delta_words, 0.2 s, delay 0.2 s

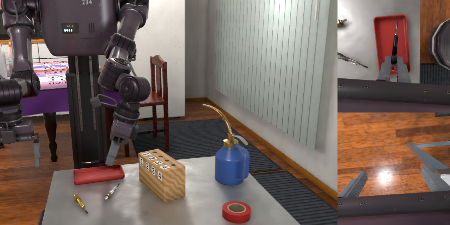R -442 414 960, 0 100 0, 98 0 20, 110. L -165 390 928, -35 94 -4, -11 0 99, 11. Camera 437, 0 27 96, 100 1 0

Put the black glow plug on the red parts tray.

R right 0 tipaway 0 L left 2 down 18 close 11
